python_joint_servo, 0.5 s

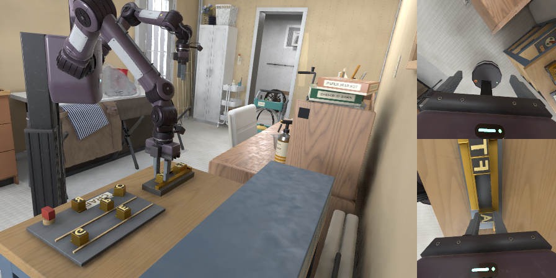R joints -27 130 -19 106 -32 23 -105, 376 -501 47, -1 0 -100, 73 -69 0, 29. L joints 142 6 -126 80 -74 55 155, 509 47 330, 0 0 -100, 0 -100 0, 110. Torso joints 721. Base. Camera 288 -1376 456, 25 92 -29, 97 -24 9
right.servo_j([-0.469, 2.278, -0.336, 1.841, -0.565, 0.394, -1.841])
right.gripper.move(0.029)
left.servo_j([2.475, 0.100, -2.197, 1.390, -1.297, 0.966, 2.699])
left.gripper.move(0.110)
torso.move(0.721)
base.move(0.000, 0.000, 0.000)

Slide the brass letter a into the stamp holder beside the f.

right.servo_j([-0.620, 2.327, -0.121, 1.813, -0.598, 0.398, -1.721])
right.gripper.move(0.018)
left.servo_j([2.475, 0.096, -2.198, 1.386, -1.298, 0.968, 2.698])
